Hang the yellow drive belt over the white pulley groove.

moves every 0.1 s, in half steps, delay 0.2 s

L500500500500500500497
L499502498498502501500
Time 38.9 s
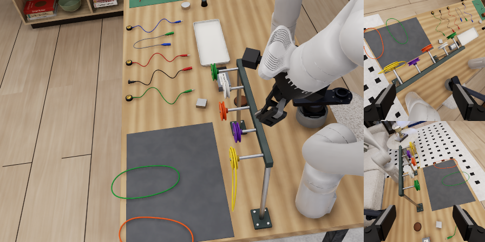C550 R490635480509566425403523508085e562578543 L529636377472584546542467585085e611610311

L497508495496504502490
L495516487491508505500
L493526479487514509489
L490534473483518511500
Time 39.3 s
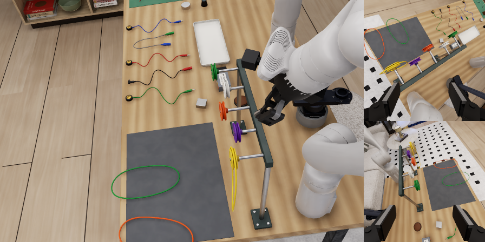C550 R490635480509566425403523508085e562578543 L529637376472585545544470585075e611611311

L488540470480522513489
L489544467478524514500
L488544465477524517489
L485544465477522517500e485532465
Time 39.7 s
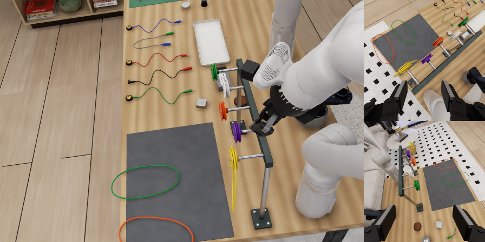C550 R490635480509566425403523508085e562578543 L526645370470588538559485580054e608614306

L485544465476522515489
L488544465476524515500
L488544465477524517492
L487540468479520516500
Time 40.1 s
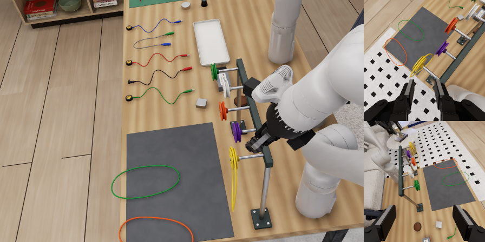C550 R490635480509566425403523508085e562578543 L523655362466590528573506568032e605621298

L488534474482518512497
L493526479486514508500
L497518486489510506500
L499510494
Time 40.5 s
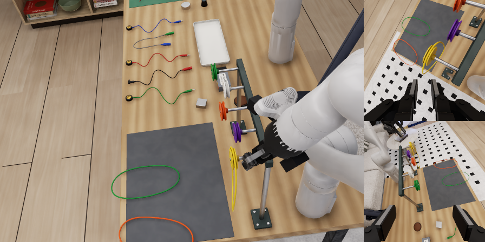C550 R490635480509566425403523508085e562578543 L521663356460589522581523554022e602629292

L499502498
hold
hold
L495512503
L488526507e489506492
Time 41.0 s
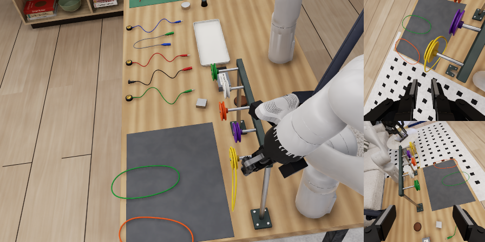C550 R490635480509566425403523508085e562578543 L520665355459589520582526551022e602631290

L481540510500498500500e485508490
L480544513e487504493
L482540512e490504494
L486530508e492506493
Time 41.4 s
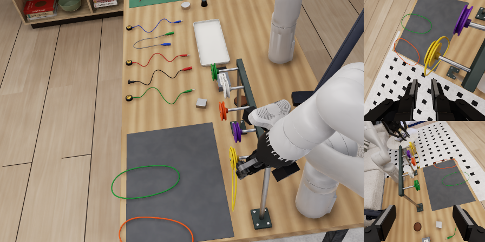C550 R490635480509566425403523508085e562578543 L517672356459589519582526551022e600631289

L490520503e494506494
L495514503e496504497
Le499502498
hold
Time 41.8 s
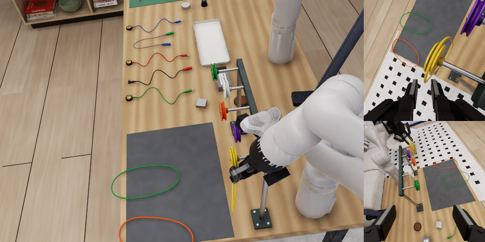C550 R490635480509566425403523508085e562578543 L514678358459589519582526551022e597632288

L500500500501500502478
hold
hold
hold
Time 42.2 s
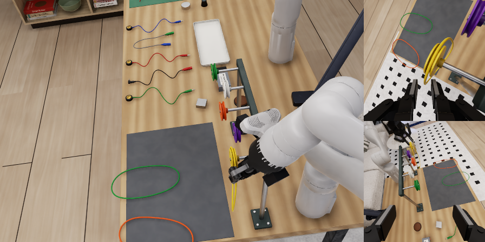C550 R490635480509566425403523508085e562578543 L514678358459589520581526552021e597632288

hold
hold
hold
hold
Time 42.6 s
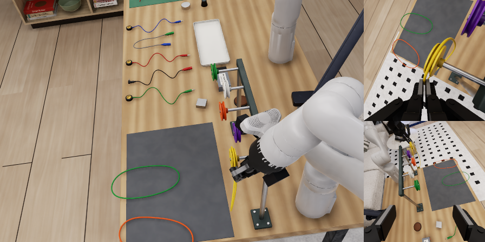C550 R490635480509566425403523508085e562578543 L514678358459589520581527552002e597633287

L500494500
L500486500
L500476500
L499470503
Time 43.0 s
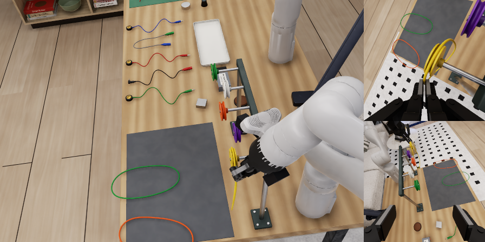C550 R490635480509566425403523508085e562578543 L514677358459589520581527552002e597633288

L499468507
L499470510
L497474511
L496480509
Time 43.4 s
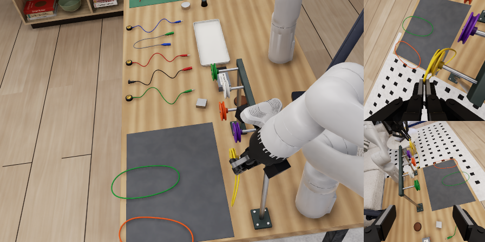C550 R490635480509566425403523508085e562578543 L514671359459589520581527552002e597629290

L487488505e483488502
L478496501e475490500
L462500498e468486499
L452500496e464484501
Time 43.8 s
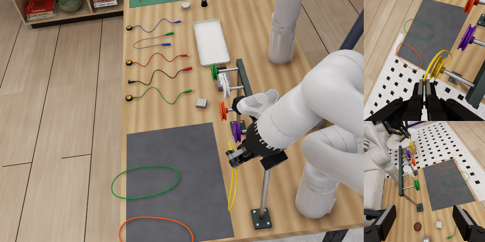C550 R490635480509566425403523508085e562578543 L512667360459589520582526552002e595625291

L448500496498500501500e460484501
L453500501e463484504
L463500511e468480508
L475500521
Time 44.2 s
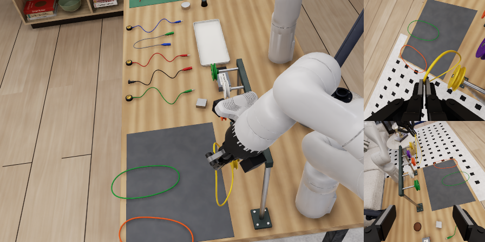C550 R490635480509566425403523508085e562578543 L502667360459589519582526551002e587622291

L487502534498500501500
L495502546497500499500
L497502561497502499500
L498504572497502499500e467450540
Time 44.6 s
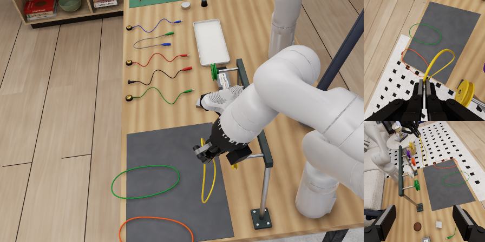C550 R490635480509566425403523508085e562578543 L497668366459590518582527551002e581617294

L499504582497502499500e462444552
L498504592497502499500e463438566
L497504595497502499500e463436575
L499506594496502497500e466440580
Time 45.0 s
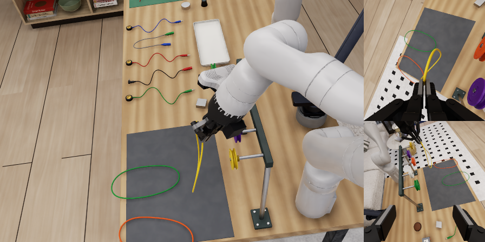C550 R490635480509566425403523508085e562578543 L496668383460590516582528549002e575605304

L498504588e470448580
L496502582499502498500e478456576
L499502569497504499500e483466566
L504504557e488474557
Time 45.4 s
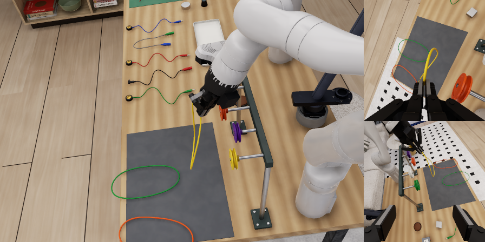C550 R490635480509566425403523508085e562578543 L496670403462591513583528548002e567591323

L509502545e494482540
L516500534e496490527
L524500523500500500500e499496512
L528500514
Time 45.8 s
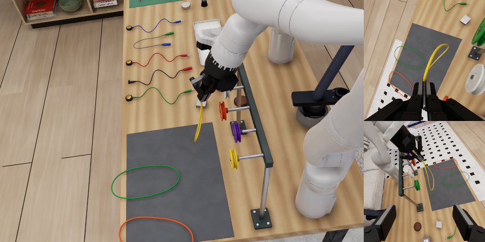C550 R490635480509566425403523508085e562578543 L497670415462592512584528546002e565585336

L535500506
L539500504
L539500504
L536500503
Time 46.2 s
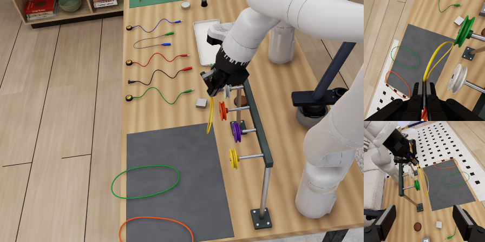C550 R490635480509566425403523508085e562578543 L504670417462592512584529547002e565584337

L528502501
L522502502
L515500503
L510500501
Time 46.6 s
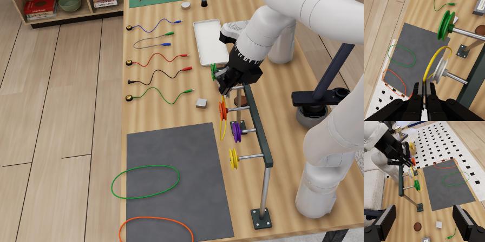C550 R490635480509566425403523508085e562578543 L511670418462592512584529547002e566585334

L504500500
hold
hold
L503500496501502497500
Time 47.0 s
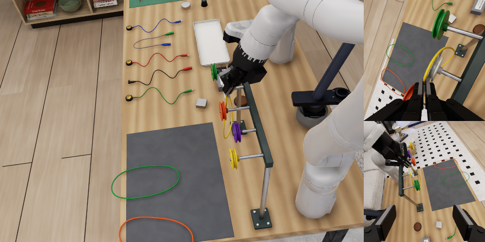C550 R490635480509566425403523508085e562578543 L513670418462592512584529546002e566585334

L503502494e492506489
L503508489
L504512486
L503516489
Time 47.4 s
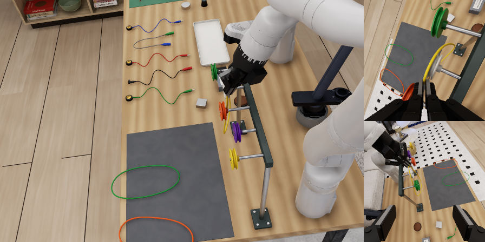C550 R490635480509566425403523508085e562578543 L514671417463592513585527546002e566586333

L503518494
L502516495
L501510497
L500506500
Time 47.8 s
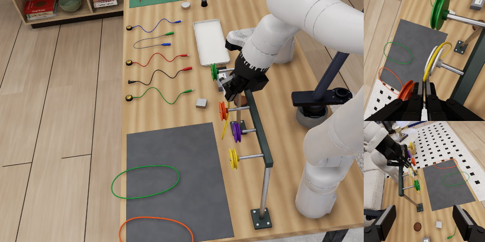C550 R490635480509566425403523508085e562578543 L515674415463592513585527546002e566587331

hold
L500500500
hold
hold
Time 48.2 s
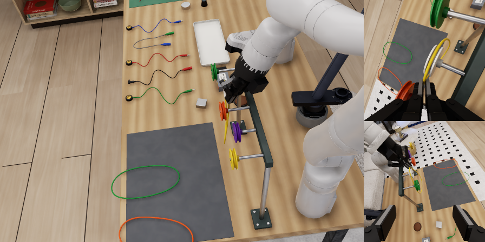C550 R490635480509566425403523508085e562578543 L515675415463592513585527546002e566587331

L500500500500500500510
hold
hold
hold
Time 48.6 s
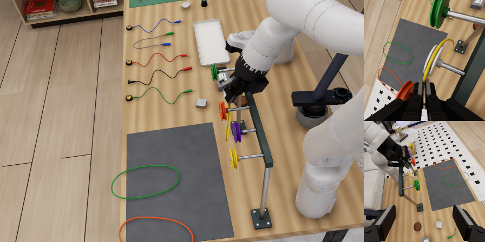C550 R490635480509566425403523508085e562578543 L515675415463592513585527546002e566587331

hold
hold
hold
L500496500
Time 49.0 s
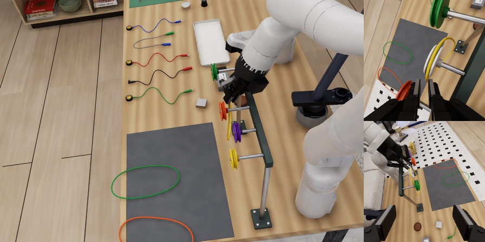C550 R490635480509566425403523508085e562578543 L515675415463592513585527546012e566587331

L502488499
L505472497
L508456498e495508487
L512440498e494508485
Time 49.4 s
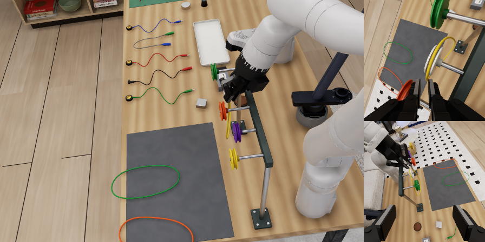C550 R490635480509566425403523508085e562578543 L515674415463592513585527546012e566587330

L516428496500500500528e499506489
L518422495e501504493
L519422494e502500499
L518436495e502498504
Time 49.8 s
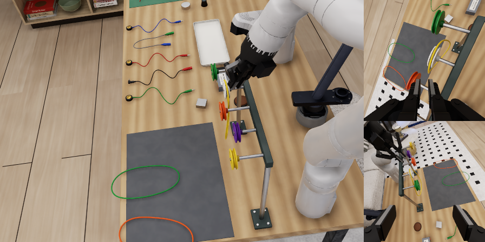C550 R490635480509566425403523508085e562578543 L518659414463592514585527546012e566589327

L512458496e501496506
L505478497
hold
L500498500
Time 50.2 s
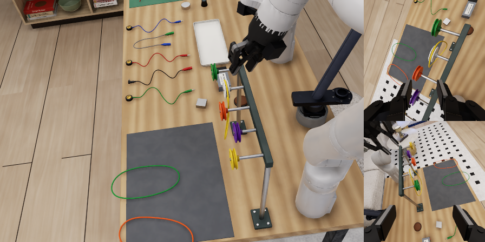C550 R490635480509566425403523508085e562578543 L521647413463592514585527546040e566589326

hold
hold
hold
hold
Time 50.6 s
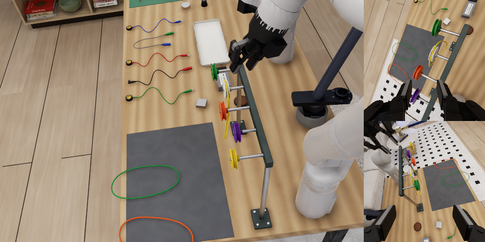C550 R490635480509566425403523508085e562578543 L521647413463592513585527546040e566589327

hold
hold
hold
hold
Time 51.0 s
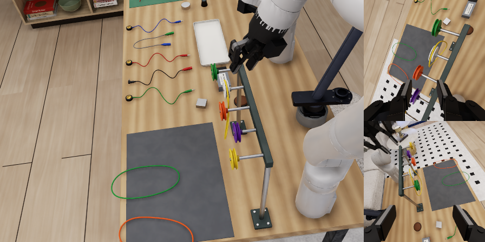C550 R490635480509566425403523508085e562578543 L521647413463592513585527546040e566589327

hold
hold
hold
hold
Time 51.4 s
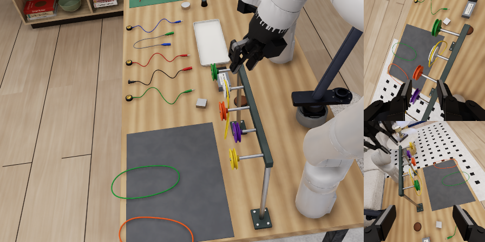C550 R490635480509566425403523508085e562578543 L521647413463592513585527546040e566589327

done
